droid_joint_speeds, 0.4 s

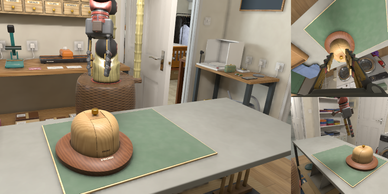R joints 2 -7 25 101 -1 42 9, 586 -19 262, 32 -2 -95, 17 99 4, 43. Torso joints 194. Base. Camera 1430 21 453, -94 15 -32, 14 99 6

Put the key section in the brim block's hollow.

done
